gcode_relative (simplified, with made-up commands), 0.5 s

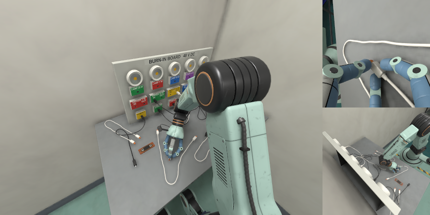R 284 -18 817, -45 56 -70, 44 -54 -71, 17, tips 0 -17 146, 15 7 146, -15 7 146. Base. Head -31 39. Camera 74 165 1344, 66 -41 -63, -52 -85 0

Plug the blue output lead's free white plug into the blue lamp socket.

G91 G1 X0.0 Y0.2 Z-3.8 A0.0 B0.0 C0.0 S0.0
M100 (thumb) 0.0 9.7 -4.3
M100 (index) -12.9 -7.0 -6.5
M100 (middle) 13.8 -7.3 -7.1
